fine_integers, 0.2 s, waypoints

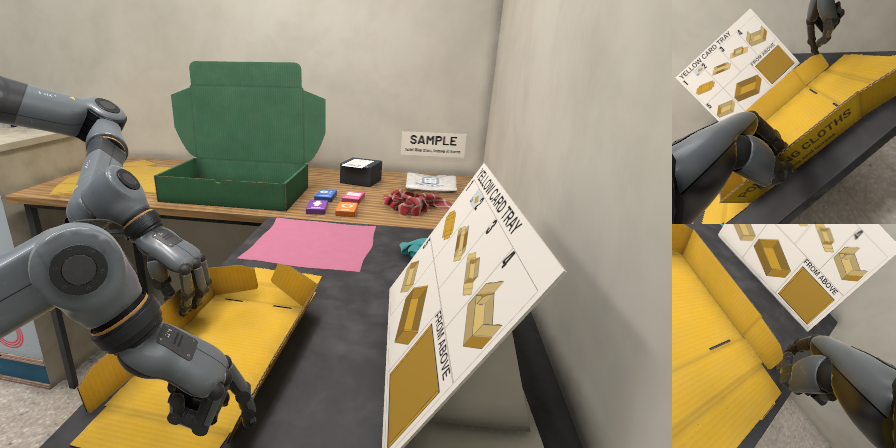R 589 -227 56, -15 0 -99, 99 1 -15, 0, tips 35 77 95, 30 111 120, 6 40 65, -13 38 59. L 508 58 38, 7 -3 -100, -93 36 -7, 0, tips 17 -39 123, 24 -53 124, 6 -53 123, -13 -51 120. Base. Camera 721 -630 444, 7 93 -35, 100 -7 1
58887,-22692,5620,-21386,-21543,1620,0,3504,7737,9487,2959,11058,12009,560,4010,6474,-1302,3761,5943,50822,5793,3778,-17571,25570,-996,0,1670,-3881,12300,2401,-5277,12399,560,-5260,12325,-1296,-5128,12036,0,0,0

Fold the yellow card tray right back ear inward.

59265,-22169,5506,-21294,-21638,1628,0,3499,7745,9482,2954,11040,12016,560,3932,6530,-1309,3762,5934,50861,5796,3396,-17608,25572,-959,0,1990,-6282,11275,2304,-3905,11786,560,-4713,12057,-1300,-4785,11893,3,0,-5
